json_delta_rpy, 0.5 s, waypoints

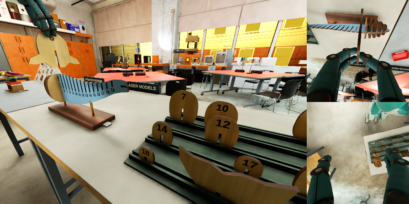R 292 -328 1332, 0 0 -100, 0 100 0, 126, tips 0 -75 146, 12 74 147, -12 74 147. L 287 678 1164, 29 -2 -96, -18 98 -8, 0, tips 0 10 145, 12 -7 146, -12 -7 147. Base. Head 41 20. Camera 178 62 1064, 71 62 -34, 66 -75 0

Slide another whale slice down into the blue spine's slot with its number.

{"right": {"position": {"x": -0.1, "y": -0.4, "z": 0.1}}, "left": {"position": {"x": -1.7, "y": -1.8, "z": -76.9}, "rotation": {"roll": 0.9, "pitch": -0.8, "yaw": -0.1}, "thumb": {"thumb_x": 0.0, "thumb_y": -24.4, "thumb_z": -14.1}, "index": {"index_x": 0.0, "index_y": 20.4, "index_z": -10.5}, "middle": {"middle_x": 0.0, "middle_y": 18.7, "middle_z": -9.7}}, "head": {"pan": -0.1, "tilt": 0.0}}
